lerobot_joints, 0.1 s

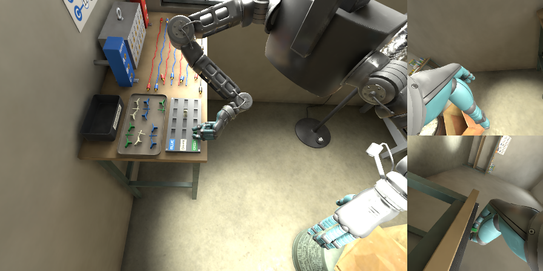R joints 80 25 -123 123 -15 -101 37, 480 -77 25, 79 -57 -23, 59 80 4, 5, tips 15 33 125, 15 61 126, 7 44 66, -10 41 60. L joints -10 70 32 132 69 -88 30, 424 394 187, 0 0 -100, -100 0 0, 96, tips 15 12 123, 21 -106 124, 4 -106 125, -13 -107 122. Torso joints 254. Camera 731 234 700, -35 -36 -87, -78 62 5
{"right_j1.pos": 79.9, "right_j2.pos": 24.7, "right_j3.pos": -122.6, "right_j4.pos": 123.3, "right_j5.pos": -15.0, "right_j6.pos": -100.8, "right_j7.pos": 36.8, "right_grip.pos": 5, "right_thumb_x.pos": 14.7, "right_thumb_y.pos": 32.6, "right_thumb_z.pos": 124.6, "right_index_x.pos": 15.4, "right_index_y.pos": 61.0, "right_index_z.pos": 125.5, "right_middle_x.pos": 6.6, "right_middle_y.pos": 44.2, "right_middle_z.pos": 65.9, "right_ring_x.pos": -9.9, "right_ring_y.pos": 41.5, "right_ring_z.pos": 59.9, "left_j1.pos": -9.5, "left_j2.pos": 70.3, "left_j3.pos": 32.4, "left_j4.pos": 132.3, "left_j5.pos": 69.5, "left_j6.pos": -87.7, "left_j7.pos": 30.0, "left_grip.pos": 100, "left_thumb_x.pos": 15.0, "left_thumb_y.pos": 12.0, "left_thumb_z.pos": 123.1, "left_index_x.pos": 21.1, "left_index_y.pos": -105.6, "left_index_z.pos": 124.2, "left_middle_x.pos": 4.0, "left_middle_y.pos": -106.2, "left_middle_z.pos": 125.3, "left_ring_x.pos": -12.6, "left_ring_y.pos": -106.9, "left_ring_z.pos": 121.5, "t1.pos": 254.1}

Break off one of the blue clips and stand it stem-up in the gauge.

{"right_j1.pos": 79.9, "right_j2.pos": 24.7, "right_j3.pos": -122.6, "right_j4.pos": 123.3, "right_j5.pos": -15.0, "right_j6.pos": -100.8, "right_j7.pos": 36.8, "right_grip.pos": 7, "right_thumb_x.pos": 14.8, "right_thumb_y.pos": 31.6, "right_thumb_z.pos": 124.5, "right_index_x.pos": 14.7, "right_index_y.pos": 61.6, "right_index_z.pos": 125.6, "right_middle_x.pos": 6.6, "right_middle_y.pos": 44.2, "right_middle_z.pos": 70.9, "right_ring_x.pos": -9.9, "right_ring_y.pos": 40.5, "right_ring_z.pos": 64.9, "left_j1.pos": -9.5, "left_j2.pos": 70.3, "left_j3.pos": 32.4, "left_j4.pos": 132.3, "left_j5.pos": 69.5, "left_j6.pos": -87.7, "left_j7.pos": 30.0, "left_grip.pos": 100, "left_thumb_x.pos": 15.0, "left_thumb_y.pos": 12.0, "left_thumb_z.pos": 123.1, "left_index_x.pos": 21.1, "left_index_y.pos": -105.6, "left_index_z.pos": 124.2, "left_middle_x.pos": 4.0, "left_middle_y.pos": -106.2, "left_middle_z.pos": 125.3, "left_ring_x.pos": -12.6, "left_ring_y.pos": -106.9, "left_ring_z.pos": 121.5, "t1.pos": 254.1}
